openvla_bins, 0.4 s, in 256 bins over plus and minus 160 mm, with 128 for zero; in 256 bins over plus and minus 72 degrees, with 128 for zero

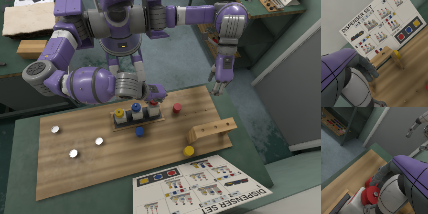R -28 -32 674, -7 42 91, 91 -35 23, 34, tips 15 21 124, 24 70 125, 6 70 125, -10 43 56. L 215 -90 641, -7 43 90, -7 -90 42, 50, tips 15 -14 124, 24 -79 125, 6 -79 125, -10 -40 66. Base. Camera 766, 7 -42 -90

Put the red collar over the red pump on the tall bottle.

128 130 131 128 128 128 52 128 128 128 128 128 128 128 128 128 128 128 128 128 128 128 128 128 128 133 128 128 128 128 128 128 128 128 128 128 128 128 128 128 128
